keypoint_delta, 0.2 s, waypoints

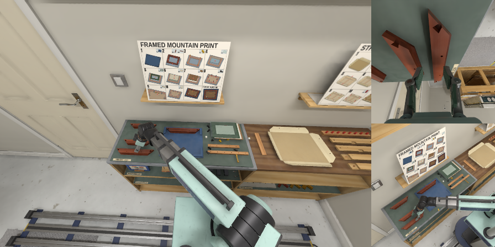R -318 769 441, -46 89 2, -5 0 -100, 47. Base. Head 2 50. Camera 829, 0 77 64, 100 0 0

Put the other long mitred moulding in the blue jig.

R475504488505504500506504500
